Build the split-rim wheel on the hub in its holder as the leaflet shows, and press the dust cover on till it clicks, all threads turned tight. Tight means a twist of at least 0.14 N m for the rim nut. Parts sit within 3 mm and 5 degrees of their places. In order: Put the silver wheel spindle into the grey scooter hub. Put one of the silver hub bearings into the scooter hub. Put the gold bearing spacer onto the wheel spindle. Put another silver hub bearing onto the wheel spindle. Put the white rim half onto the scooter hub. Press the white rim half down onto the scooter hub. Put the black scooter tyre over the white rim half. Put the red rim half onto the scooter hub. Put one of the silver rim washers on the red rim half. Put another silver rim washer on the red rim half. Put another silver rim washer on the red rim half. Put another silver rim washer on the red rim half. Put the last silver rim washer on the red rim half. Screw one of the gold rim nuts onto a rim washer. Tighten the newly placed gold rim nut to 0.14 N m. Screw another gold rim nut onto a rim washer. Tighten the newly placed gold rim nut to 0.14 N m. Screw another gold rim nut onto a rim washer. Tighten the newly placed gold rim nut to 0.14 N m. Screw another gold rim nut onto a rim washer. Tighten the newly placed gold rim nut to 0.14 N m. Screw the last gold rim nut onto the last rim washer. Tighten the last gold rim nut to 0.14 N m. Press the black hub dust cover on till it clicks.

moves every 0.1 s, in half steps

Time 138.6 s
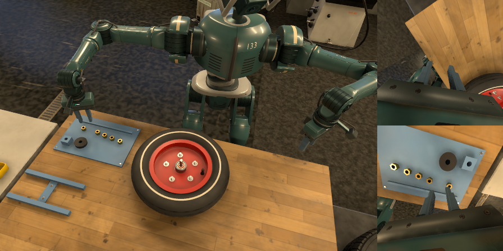C549 R404706429501600500403501478027e420648502 L612680383500600500416500445039e672636429

R451532518499490503500e501504504
R476526509
R491516503501498502500
R496506501
hold
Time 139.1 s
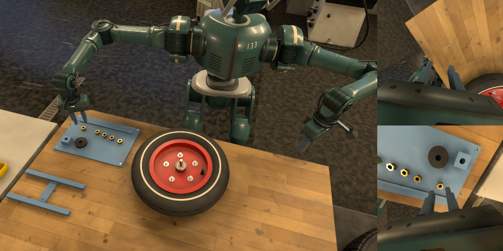C549 R399710431500600500403500474027e421649503 L612679383500600500416500445039e672636429

hold
hold
R499520498500496500500
R499540498500492500500
R500546500
R500540500
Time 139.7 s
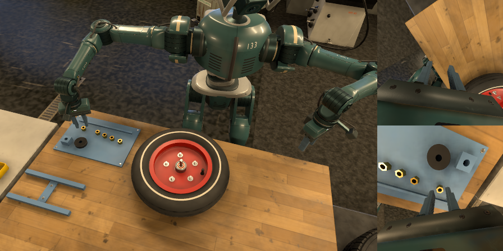C549 R399717431500600500404500471027e420648501 L612679383500600500416500445039e672636429

R500534500
R500528500
R500516500
hold
hold
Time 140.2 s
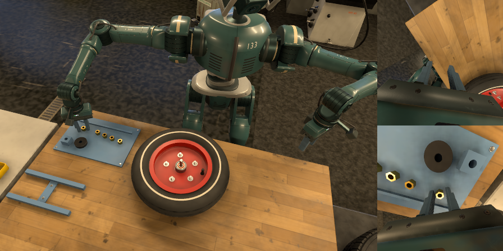C549 R399723431499600500404500471027e420647500 L613679383500600500416500445039e672636429

R500502500499500498473
hold
hold
hold
hold
hold
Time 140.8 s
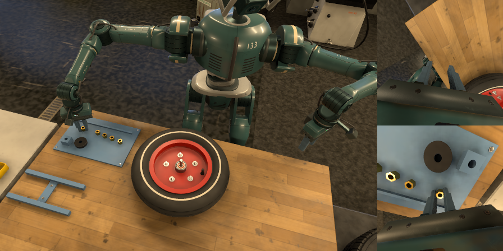C549 R399723431500600500404500471016e420648500 L612679383500600500416500445039e672636429

R508474497
R518446491500494500500
R539430478500468500500
R561430468500440500500
R580438456500416500500
